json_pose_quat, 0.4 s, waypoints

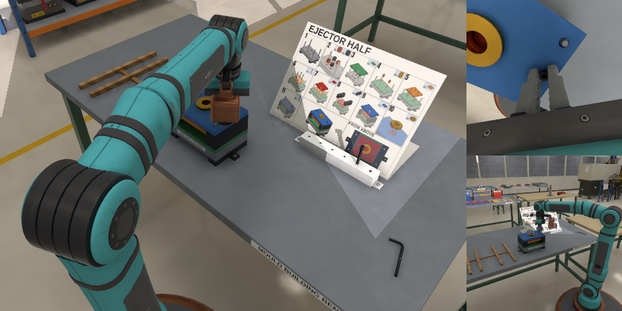R 449 326 143, 0 0 -100, 85 -53 0, 12. Base. Camera 25 -404 793, 38 62 -69, 86 -51 1
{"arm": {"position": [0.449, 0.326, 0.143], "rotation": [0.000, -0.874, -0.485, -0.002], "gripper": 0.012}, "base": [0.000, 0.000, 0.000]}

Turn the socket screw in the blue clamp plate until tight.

{"arm": {"position": [0.448, 0.325, 0.142], "rotation": [0.000, -0.896, -0.444, -0.001], "gripper": 0.000}}
